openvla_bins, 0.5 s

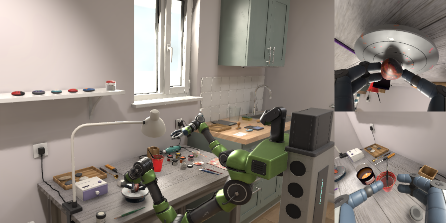R 29 186 1931, -90 44 3, -5 -17 98, 26, tips 0 -22 130, 12 21 131, -12 21 131. L -173 424 1535, 7 67 74, -100 7 3, 35, tips 0 29 130, 12 -24 130, -12 -23 130. Camera 1490, 2 -99 -17

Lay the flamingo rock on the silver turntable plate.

128 128 128 128 128 128 53 128 128 128 128 128 128 128 128 128 128 130 128 128 128 128 41 128 128 128 128 128 128 128 128 128
